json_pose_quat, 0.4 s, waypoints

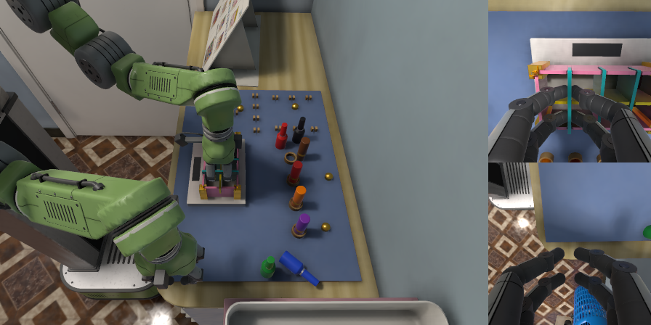R 422 -322 998, 0 0 -100, 100 1 0, 11, tips 18 -14 147, 18 13 146, -18 14 146, -18 -14 146. L 492 -80 958, 0 -1 -100, 2 100 -1, 0, tips 18 6 146, 18 -7 145, -18 -6 146, -18 7 146. Base. Camera 531 -461 1570, 2 55 -83, 100 -1 2
{"right": {"position": [0.422, -0.322, 0.998], "rotation": [0.001, -0.705, -0.709, 0.001], "gripper": 0.011, "thumb": [0.018, -0.014, 0.147], "index": [0.018, 0.013, 0.146], "middle": [-0.018, 0.014, 0.146], "ring": [-0.018, -0.014, 0.146]}, "left": {"position": [0.492, -0.080, 0.958], "rotation": [0.002, -0.011, -1.000, 0.006], "gripper": 0.000, "thumb": [0.018, 0.006, 0.146], "index": [0.018, -0.007, 0.145], "middle": [-0.018, -0.006, 0.146], "ring": [-0.018, 0.007, 0.146]}, "base": [0.000, 0.000, 0.000]}

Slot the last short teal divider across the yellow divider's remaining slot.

{"right": {"position": [0.422, -0.321, 0.998]}, "left": {"position": [0.493, -0.080, 0.948], "rotation": [0.001, -0.011, -1.000, 0.007], "thumb": [0.018, -0.022, 0.127], "index": [0.018, 0.030, 0.117], "middle": [-0.018, 0.034, 0.115], "ring": [-0.018, -0.032, 0.116]}}
